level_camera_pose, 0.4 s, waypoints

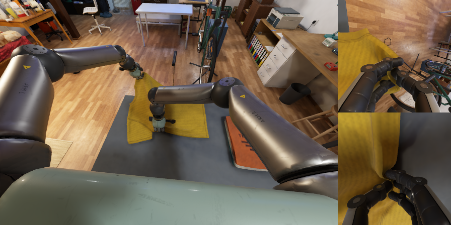R -58 689 349, 0 100 0, -9 0 -100, 0, tips 0 -13 143, 23 -6 143, 0 4 148, -23 -7 143. L -215 533 717, 5 78 62, 8 -62 78, 0, tips 0 1 144, 23 6 142, 0 -15 149, -23 0 145. Base. Head 5 55. Camera 734, 0 82 57, 100 0 0
R486672337500600500491500400000t500500500i500500500m500500500r500500500 L446633429505578562508438578000t500500500i500500500m500500500r500500500 B500500500 E500500

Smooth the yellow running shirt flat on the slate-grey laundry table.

R486671339t500511495i500498499m500487495r500499500 L449627429506579561508439579000t500484490m500518493r500505497 E500499
